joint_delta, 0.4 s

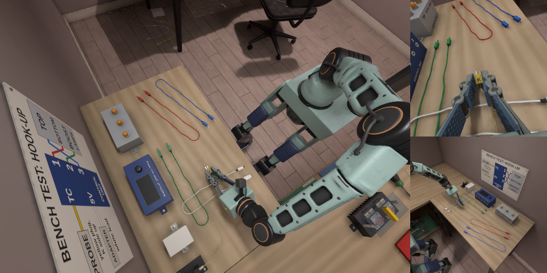R joints -39 59 -18 84 145 -67 136, 546 35 42, 4 -80 -60, -100 -5 0, 15. Torso joints 344. Camera 682 102 744, -26 -28 -93, -84 54 7

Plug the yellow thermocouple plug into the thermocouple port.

R465425479626388627486493
